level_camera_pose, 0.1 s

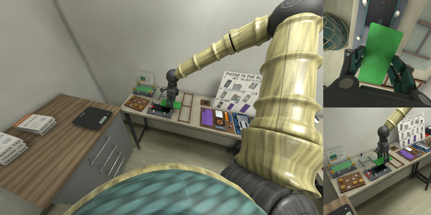R 72 578 608, 1 100 0, 28 0 96, 71. Base. Head -19 46. Camera 664, 0 72 69, 100 0 0
R518645402501600500528500596071 B500500500 E500500

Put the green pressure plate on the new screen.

R504646401500600500528500596063 E501500
